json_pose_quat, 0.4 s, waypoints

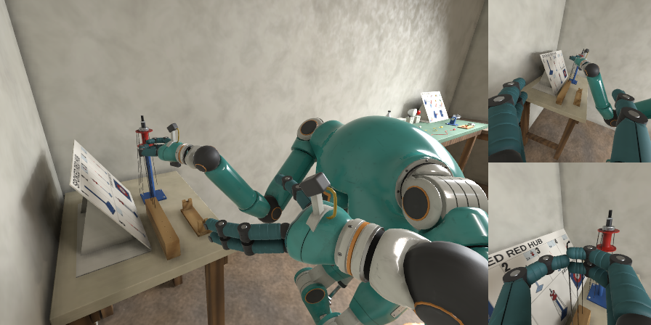R 680 -221 289, 76 -65 0, -65 -76 0, 0, tips 0 -9 129, 12 4 130, -12 4 130. L 450 239 329, 51 -85 -11, -82 -52 21, 126, tips 0 75 145, 12 -74 147, -12 -74 147. Base. Camera 534 548 525, -20 -91 -37, -98 21 2
{"right": {"position": [0.680, -0.221, 0.289], "rotation": [0.244, 0.665, -0.242, 0.663], "gripper": 0.000, "thumb": [0.000, -0.009, 0.129], "index": [0.012, 0.004, 0.130], "middle": [-0.012, 0.004, 0.130]}, "left": {"position": [0.450, 0.239, 0.329], "rotation": [0.389, 0.684, -0.294, 0.542], "gripper": 0.126, "thumb": [0.000, 0.075, 0.145], "index": [0.012, -0.074, 0.147], "middle": [-0.012, -0.074, 0.147]}, "base": [0.000, 0.000, 0.000]}

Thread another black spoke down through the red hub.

{"right": {"position": [0.666, -0.247, 0.369], "rotation": [0.247, 0.671, -0.240, 0.657], "thumb": [0.000, -0.008, 0.128], "index": [0.012, 0.002, 0.129], "middle": [-0.012, 0.003, 0.130]}, "left": {"position": [0.450, 0.239, 0.328]}}
